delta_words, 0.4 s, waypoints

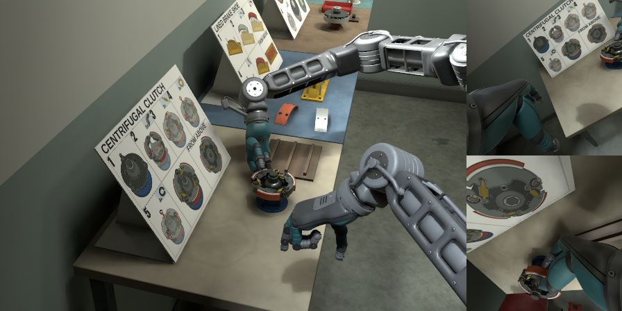R 72 742 1070, 16 8 -98, -1 100 8, 13, tips 15 28 124, 15 67 125, 7 44 74, -10 40 66. L 142 643 686, 0 100 0, 97 0 -24, 56, tips 15 2 124, 15 -95 126, 6 -43 74, -10 -40 66. Base. Camera 802, 0 55 84, 100 -1 0

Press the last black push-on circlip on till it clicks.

R right 1 down 7 open 1t500500500i500500500m500500500r500500500 L right 0 open 1t500500500m500500500r500500500 B500500500
